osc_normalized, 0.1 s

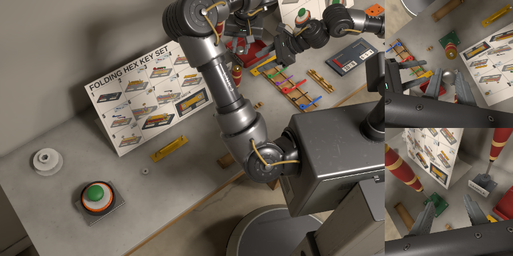R 526 100 219, 14 74 -65, 98 -18 0, 55. L 482 197 354, 0 1 -100, 34 94 1, 26. Camera -362 518 1359, 50 -10 -86, -19 -98 0

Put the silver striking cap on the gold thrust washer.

[0.000, 0.000, 0.000, 0.000, 0.000, 0.000, 0.00, -0.005, -0.001, -0.006, 0.000, 0.000, 0.000, 0.99]
